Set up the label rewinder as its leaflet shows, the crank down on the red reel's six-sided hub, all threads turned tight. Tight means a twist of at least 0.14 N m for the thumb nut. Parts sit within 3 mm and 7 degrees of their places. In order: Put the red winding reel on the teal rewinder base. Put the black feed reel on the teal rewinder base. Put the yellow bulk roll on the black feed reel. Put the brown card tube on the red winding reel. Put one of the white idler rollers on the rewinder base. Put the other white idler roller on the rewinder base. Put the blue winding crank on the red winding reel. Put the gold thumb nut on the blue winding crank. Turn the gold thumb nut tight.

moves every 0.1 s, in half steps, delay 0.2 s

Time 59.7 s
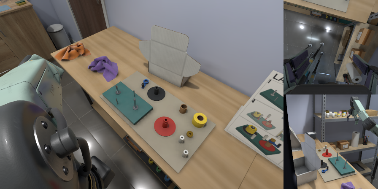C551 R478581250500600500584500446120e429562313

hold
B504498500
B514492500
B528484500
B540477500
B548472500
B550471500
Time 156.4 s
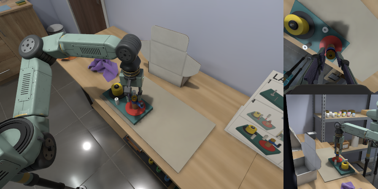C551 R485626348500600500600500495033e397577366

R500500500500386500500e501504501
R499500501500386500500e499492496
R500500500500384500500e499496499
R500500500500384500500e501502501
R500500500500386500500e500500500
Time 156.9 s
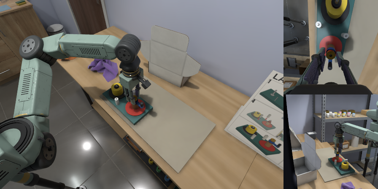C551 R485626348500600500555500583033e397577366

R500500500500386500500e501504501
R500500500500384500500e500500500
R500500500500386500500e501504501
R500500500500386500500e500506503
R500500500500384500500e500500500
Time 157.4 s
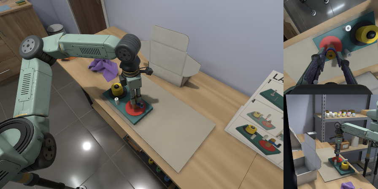C551 R485626348500600500455500589033e397577366

R500500500500384500500e499496499
R500500500500384500500e497492497
R500500500500396500486e503506503
R500500500500436500500e504516507
R500500500500490500500
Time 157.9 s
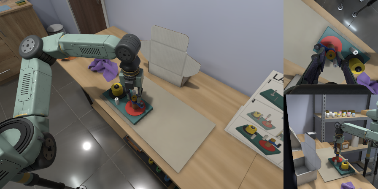C551 R485626348500600500400500507033e397577366

R500500500500550500500
R500500500500592500500
R500500500500612500500
R500500500500614500492e507518507
R501500499500614500500e503508503
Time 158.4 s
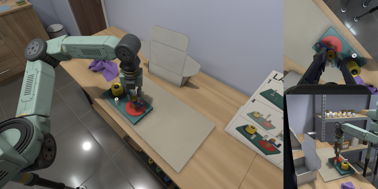C551 R485626348500600500401500513026e398583368

R501500499500612500500e500498500
R501500499500614500500e501504501
R500500500500616500500e500500500
R500500500500616500500e501506501
R501500499500616500500e500500500
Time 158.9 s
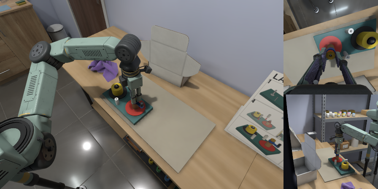C551 R485626348500600500461500592026e399586369

R501500499499616501500e497490497
R501500499500616500500e499494499
R499500499500614500500e501498499
R499500499499612501500e501506501
R499500499500614500500e500500500
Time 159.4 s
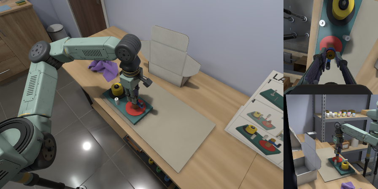C551 R485626348500600500561500579026e399585369

R499500499500614500500e501504501
R500500500499616501500e503500500
R500500500499616501500e503502500
R499500499500616500500e497490497
R500500500500616500500e501502501
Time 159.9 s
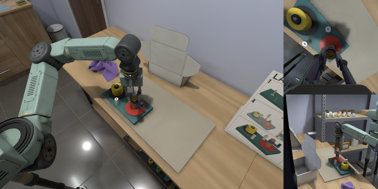C551 R485626348500600500599500489026e399586369

R500500500500614500500e501496499
R500500500500614500500e503508503
R500500500501616499500
R500500500500606500500
R500500500500568500500
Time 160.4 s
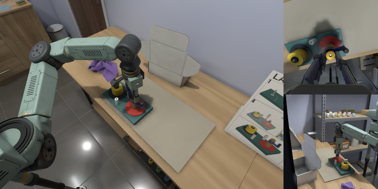C551 R485626348500600500540500408026e400586369

hold
hold
R500500500500500500500
R500500500500500500510
R500500500500494500507
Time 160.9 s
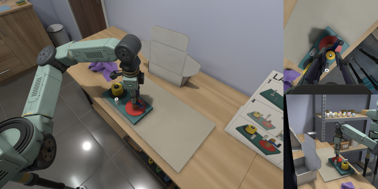C551 R485626348500600500490500401026e402592371

R500500500500482500500
R500500500500446500500
R500500500500408500500e484460487
R500500500500390500500
R500500500500386500500
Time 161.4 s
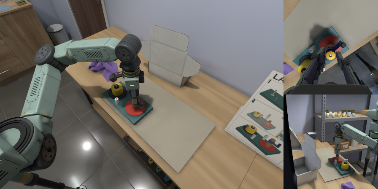C551 R485626348500600500516500401033e401590371

R499500501500386500500
R500500500500386500500
R500498500501386499500e493478490
R500498500500388500500e499502501
R500500500500384500500e499504501
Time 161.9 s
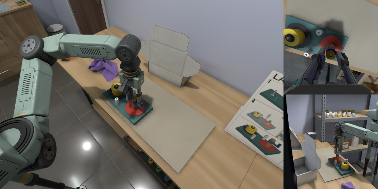C551 R485626348500600500593500464033e397577366

R500502500500384500500e500506503
R500500500500386500500e497494497
R501500501500388500500e500500500
R500500500500386500500e499498499
R500500500501384499500e499504501
